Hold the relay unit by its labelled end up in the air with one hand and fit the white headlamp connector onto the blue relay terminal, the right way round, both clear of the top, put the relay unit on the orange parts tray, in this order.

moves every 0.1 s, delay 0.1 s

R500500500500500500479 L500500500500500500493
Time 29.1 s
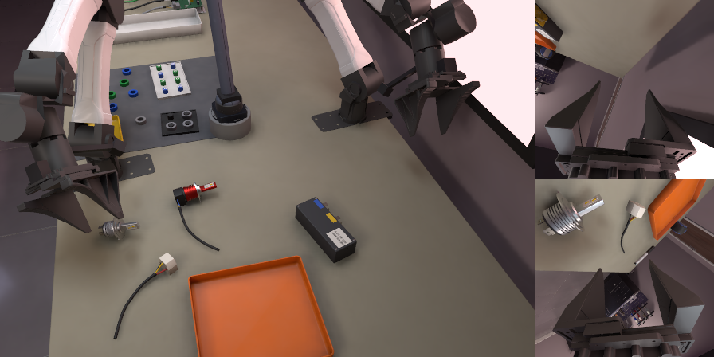C543 R434644375542563435584445500075 L582644431512566426591523535075

R501501499503501500500 L496500497502500501500
R503503497508502500500 L491501491505500502500
R506504494514503500500 L483501482508499502500
R510504492520503500500 L475502474511499503500
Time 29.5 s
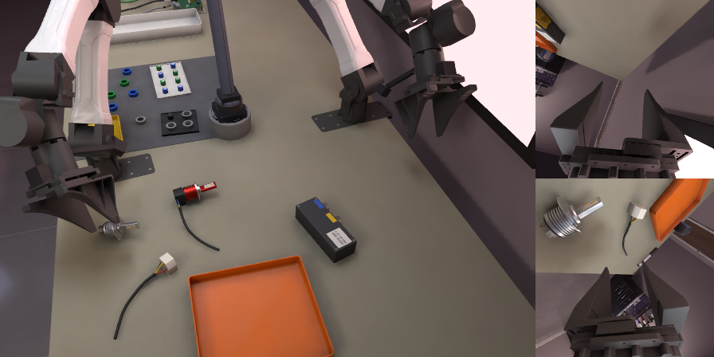C543 R435645374540570441584446493054 L579644428510571430590523537068

R512505491524504500500 L469501467514499503500
R514506492527505500500 L465501462516499504500
R515507493528505500500 L462500459517499504500
R515507492529505500500 L461501459518498504500
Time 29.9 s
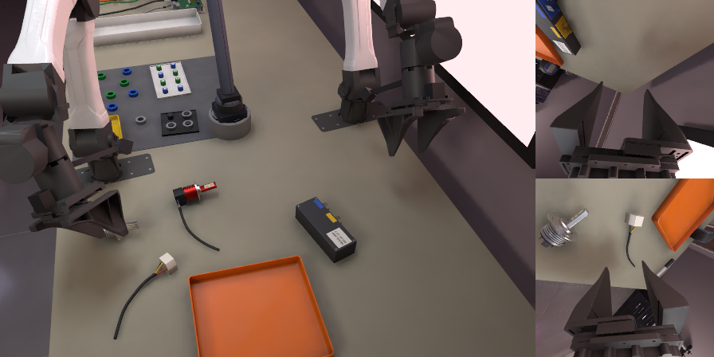C543 R441647370537586465583452470054 L566644413506584446589520541068

R515506491529505499500 L461502459518498504500
R515505492529504499500 L461504461518499505500
R515505493529504499500 L460504462518500505500
R515505492529505499500 L459503462518500505500
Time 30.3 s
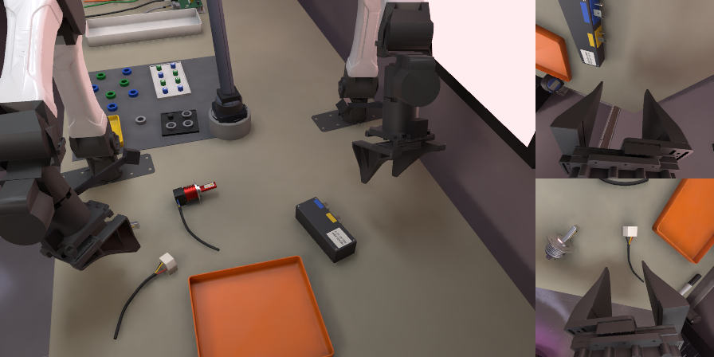C543 R446649367536593494580465451054 L553644399501593465587517546068

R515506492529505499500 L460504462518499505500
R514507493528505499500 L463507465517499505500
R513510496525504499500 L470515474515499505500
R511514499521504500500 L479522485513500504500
